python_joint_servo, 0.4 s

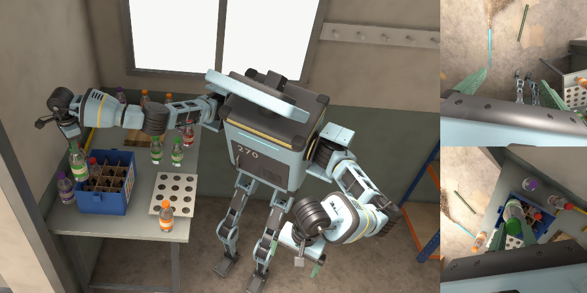R joints 127 6 85 52 79 102 140, 537 -562 350, 0 0 -100, -34 -94 0, 30. L joints 122 45 -74 82 96 -115 41, 528 307 377, 0 0 -100, 0 -100 0, 110. Torso joints 455. Base. Camera 1113 356 1255, -66 -35 -66, -52 85 7
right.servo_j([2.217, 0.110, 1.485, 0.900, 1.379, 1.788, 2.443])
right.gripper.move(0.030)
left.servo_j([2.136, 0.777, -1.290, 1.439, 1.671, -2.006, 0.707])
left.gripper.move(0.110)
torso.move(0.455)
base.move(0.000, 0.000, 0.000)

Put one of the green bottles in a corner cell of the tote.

right.servo_j([2.190, 0.095, 1.496, 0.938, 1.392, 1.763, 2.426])
right.gripper.move(0.022)
left.servo_j([2.135, 0.777, -1.290, 1.439, 1.671, -2.006, 0.706])
